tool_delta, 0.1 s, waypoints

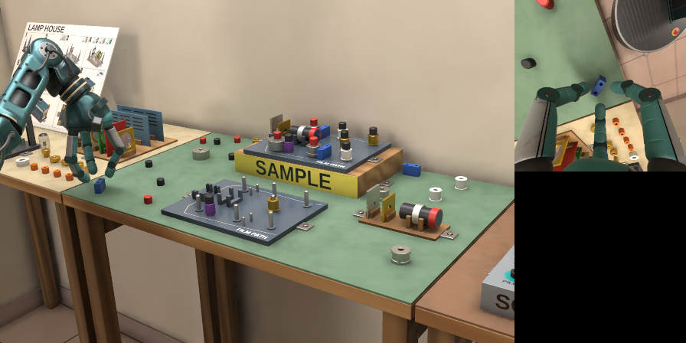R -354 437 1238, 0 100 0, -100 0 7, 37, tips 0 -27 152, 24 14 153, -23 13 152. Base. Camera 480, -2 35 94, 100 6 0

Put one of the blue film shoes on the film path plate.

R500499502500500500499t500500500i499500500m500500500
